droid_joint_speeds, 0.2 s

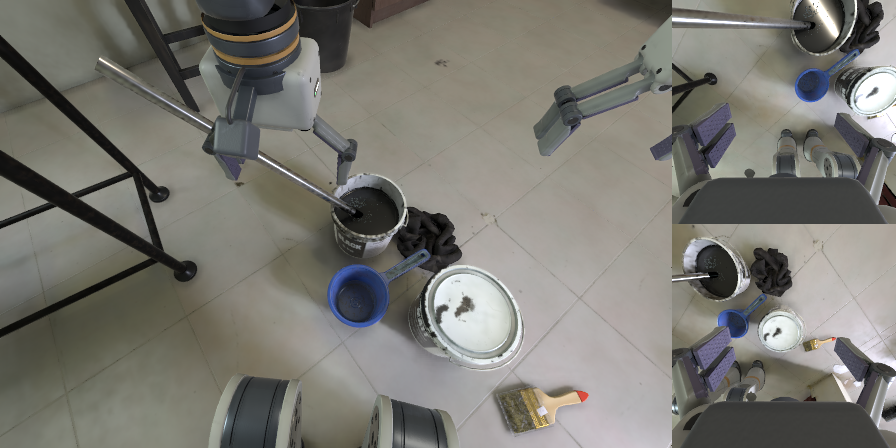R joints 150 55 90 102 -81 -98 47, 513 -267 505, 0 0 -100, 0 -100 0, 120. L joints 150 34 88 117 -78 -90 83, 438 98 482, 0 0 -100, 0 -100 0, 120. Torso joints 33. Camera 243 10 745, 45 7 -89, 15 -99 0

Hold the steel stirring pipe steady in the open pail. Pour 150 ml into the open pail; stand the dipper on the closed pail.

[0.00, 0.00, 0.00, 0.00, 0.00, 0.00, 0.00, 0.33, 0.00, 0.00, 0.00, 0.00, 0.00, 0.00, 0.00, 0.33, 0.000]
